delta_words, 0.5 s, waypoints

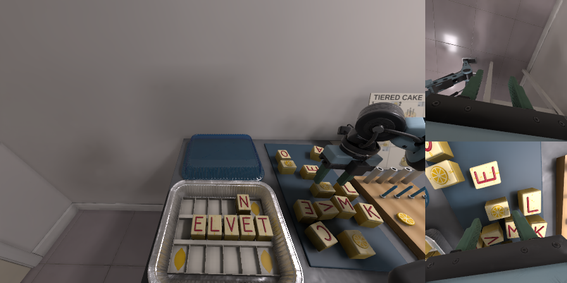R 362 366 270, -1 100 0, 100 1 -9, 61. L -415 295 59, 0 100 1, 1 -1 100, 50. Base. Head -10 38. Camera 454, 0 62 78, 100 0 0

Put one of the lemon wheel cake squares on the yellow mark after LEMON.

R right 4 down 4 away 2 ccw 2 L right 0
